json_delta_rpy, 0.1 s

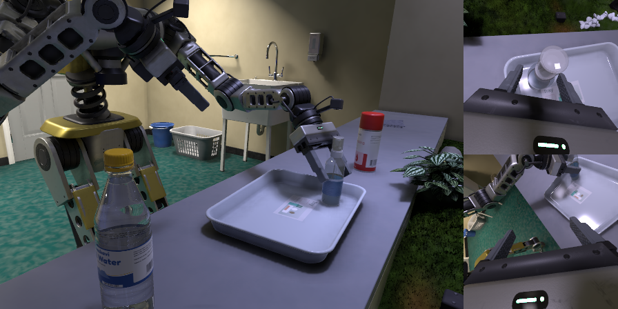R 455 -123 260, 9 77 -63, 85 -39 -36, 110. L 684 107 76, 64 -23 -73, -34 -94 0, 69. Camera 890 -602 321, -54 79 -28, 82 58 3

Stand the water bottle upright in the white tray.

{"right": {"position": {"x": 3.8, "y": -18.0, "z": -4.3}, "rotation": {"roll": -1.0, "pitch": -0.9, "yaw": -3.2}}, "left": {"position": {"x": -7.7, "y": 3.8, "z": 6.2}}}
